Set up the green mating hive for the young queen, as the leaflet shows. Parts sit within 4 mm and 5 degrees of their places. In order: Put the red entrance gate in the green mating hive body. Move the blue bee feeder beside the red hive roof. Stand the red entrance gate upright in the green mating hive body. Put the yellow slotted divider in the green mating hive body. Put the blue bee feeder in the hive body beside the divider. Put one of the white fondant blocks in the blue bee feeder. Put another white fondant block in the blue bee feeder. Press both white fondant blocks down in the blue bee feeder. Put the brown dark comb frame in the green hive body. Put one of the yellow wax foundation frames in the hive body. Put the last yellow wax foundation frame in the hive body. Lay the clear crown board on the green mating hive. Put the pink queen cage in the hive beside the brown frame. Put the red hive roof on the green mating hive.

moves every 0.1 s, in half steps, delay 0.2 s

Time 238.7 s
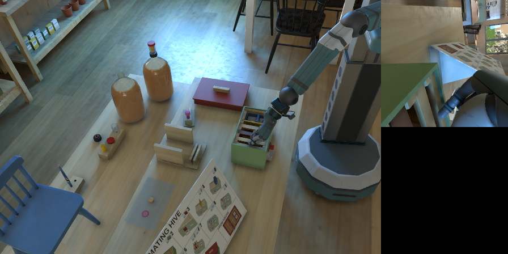C548 R542782481441578520469501405012t516528624i515565625m506544563e640687537

R499440502m500500504
R500444500m500500503
R500470500m500500502
Rm500500502
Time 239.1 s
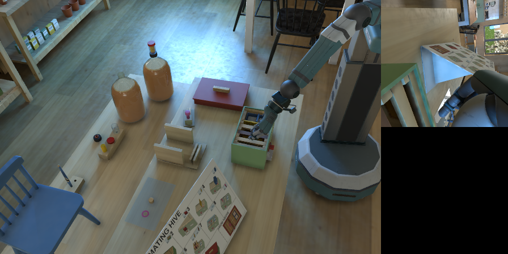C548 R542772481440578520469500405013t515527624i515567625m506543569e641680538

Rm500500502
R500500500m500500502
Rt500498501i500502501m500500503
Rt500490502i500511502m499500511
Rt500477503i502524502m498513535
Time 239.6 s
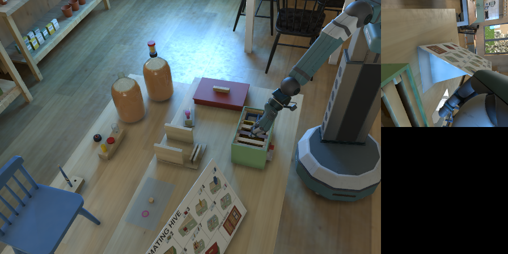C548 R542770481441578520469501405013t515527624i515567625m507542572e642677538

Rt500469500i504531499m497542549
Rt500471497i504526497m498556541
Rt500482496i504515497m500546518
Rm501525502
